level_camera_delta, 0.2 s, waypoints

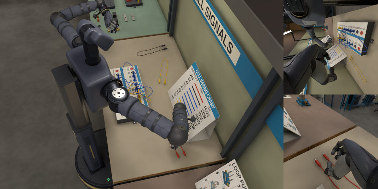R 229 1322 650, 34 89 -31, -69 1 -73, 12, tips 18 27 107, 17 66 108, 6 43 75, -10 41 66, -21 39 59. L -155 1093 1415, 78 61 -15, 16 4 99, 13, tips 17 -27 106, 17 -67 108, 7 -43 74, -10 -40 66, -22 -40 59. Base. Camera 1385, 1 79 61, 100 -1 0

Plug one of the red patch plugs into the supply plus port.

R499518500499498501499t500500500i500500500m500500499r500500500l500500500 L500500500500500500501t500500500i500500500m500500500r500500499l500500500 B500500500
